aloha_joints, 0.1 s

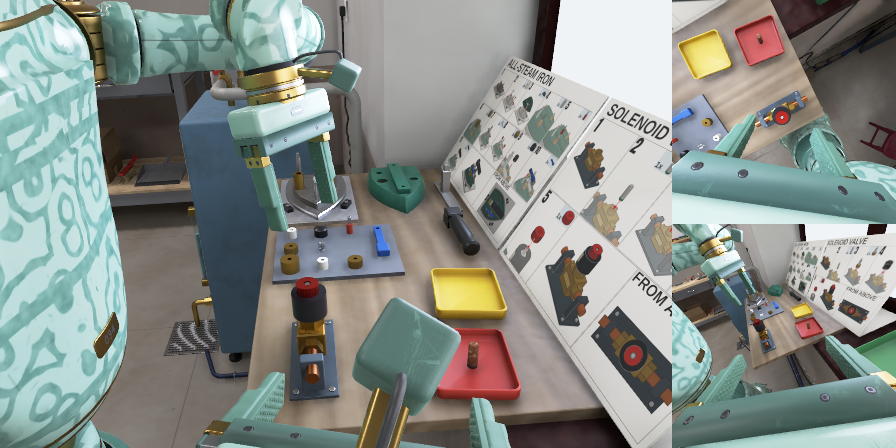R joints 17 55 2 111 -87 87 -82, 434 -248 236, 17 92 -36, 98 -20 -4, 110. L joints 92 31 -75 129 122 -119 -82, 380 70 223, 16 -12 -98, -63 -78 0, 76. Torso joints 297. Camera 421 -467 465, -1 90 -45, 100 -1 -5
[1.597, 0.539, -1.310, 2.257, 2.138, -2.079, -1.435, 0.69, 0.300, 0.966, 0.028, 1.945, -1.511, 1.525, -1.431, 1.00, 0.297]

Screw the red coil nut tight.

[1.622, 0.567, -1.254, 2.308, 2.119, -2.056, -1.438, 0.73, 0.300, 0.966, 0.028, 1.945, -1.512, 1.525, -1.431, 1.00, 0.297]
